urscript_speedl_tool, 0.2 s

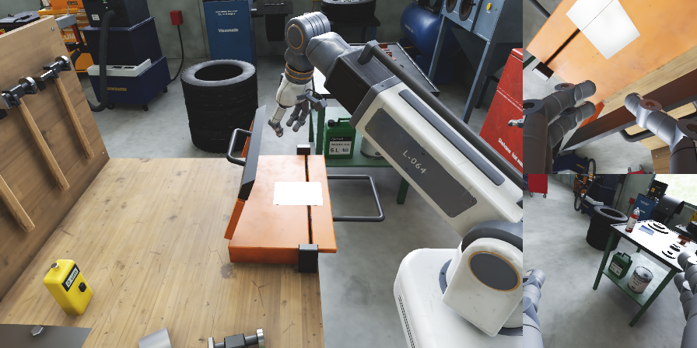R 758 477 902, -55 21 81, 74 -34 58, 126, tips 0 -75 146, 12 74 147, -12 74 147. L 41 408 727, -15 96 23, -74 5 -67, 28, tips 0 23 144, 12 -22 146, -12 -22 146. Camera 685, -3 60 80, 100 5 0

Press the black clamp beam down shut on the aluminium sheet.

speedl(in_tool([0.000, 0.000, 0.000, 0.00, 0.00, 0.00]), a=5) # right
rq_move(0) # right
set_thumb([0.000, 0.000, 0.000]) # right
set_index([0.000, 0.000, 0.000]) # right
set_middle([0.000, 0.000, 0.000]) # right
speedl(in_tool([-0.079, 0.054, -0.063, 0.07, -0.16, 0.67]), a=5) # left
rq_move(182) # left
set_thumb([0.000, 0.022, 0.006]) # left
set_index([0.000, -0.023, 0.003]) # left
set_middle([0.000, -0.019, 0.003]) # left
